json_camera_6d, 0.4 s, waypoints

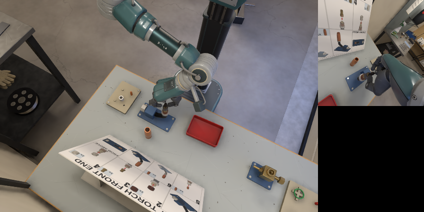R 21 0 779, 1 43 90, -100 5 -1, 8, tips 17 31 106, 18 64 108, 6 43 74, -10 40 66, -21 39 60. Camera 863, -1 -42 -91
{"arm": {"position": [0.021, 0.000, 0.779], "rotation": [0.048, 0.904, -0.425, -0.999, 0.048, -0.011], "gripper": 0.008, "thumb": [0.017, 0.031, 0.106], "index": [0.018, 0.064, 0.108], "middle": [0.006, 0.043, 0.074], "ring": [-0.010, 0.040, 0.066], "little": [-0.021, 0.039, 0.060]}}

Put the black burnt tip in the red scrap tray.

{"arm": {"position": [0.020, -0.001, 0.780], "rotation": [0.057, 0.906, -0.419, -0.998, 0.054, -0.019], "gripper": 0.001, "thumb": [0.017, 0.036, 0.106], "index": [0.018, 0.059, 0.108], "middle": [0.006, 0.043, 0.074], "ring": [-0.010, 0.040, 0.066], "little": [-0.021, 0.039, 0.059]}}
